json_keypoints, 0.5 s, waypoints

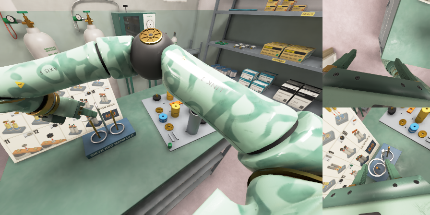R 562 1 177, 40 -45 -80, -75 -66 0, 50. L 409 407 232, 0 0 -100, 0 -100 0, 110. Base. Head -34 40. Camera 164 -48 456, 63 -43 -65, -56 -83 0
{"right": {"points": [514.3, 55.1, 272.8, 588.4, 23.9, 177.0, 535.4, -22.6, 177.1]}, "left": {"points": [409.6, 406.7, 352.2, 409.4, 341.7, 232.2, 409.4, 471.7, 232.2]}, "base": [0.0, 0.0, 0.000], "head": [-0.598, 0.701]}

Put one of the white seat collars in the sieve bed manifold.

{"right": {"points": [515.3, 55.8, 209.5, 585.6, 21.3, 113.6, 540.2, -18.6, 113.7]}, "left": {"points": [409.5, 406.8, 352.1, 409.4, 341.8, 232.2, 409.3, 471.8, 232.1]}, "base": [0.1, 0.1, 0.000], "head": [-0.596, 0.701]}
